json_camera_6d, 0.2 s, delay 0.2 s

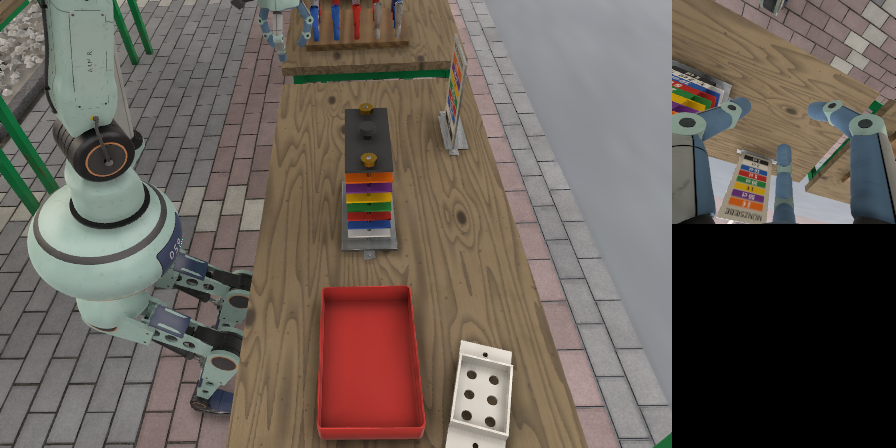R -112 -400 1089, 5 68 73, 9 -73 67, 63, tips 0 -46 147, 31 18 147, -31 18 147. Base. Camera 823, -5 -68 -73
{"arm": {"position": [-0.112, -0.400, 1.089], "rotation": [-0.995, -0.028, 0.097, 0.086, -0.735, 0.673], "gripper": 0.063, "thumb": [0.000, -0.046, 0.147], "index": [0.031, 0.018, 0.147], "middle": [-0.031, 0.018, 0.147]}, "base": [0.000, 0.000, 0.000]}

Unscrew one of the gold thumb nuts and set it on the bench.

{"arm": {"position": [-0.112, -0.400, 1.089], "rotation": [-0.995, -0.028, 0.096, 0.086, -0.735, 0.673], "gripper": 0.042, "thumb": [0.000, -0.035, 0.146], "index": [0.021, 0.012, 0.145], "middle": [-0.022, 0.013, 0.145]}, "base": [0.007, -0.016, 0.006]}
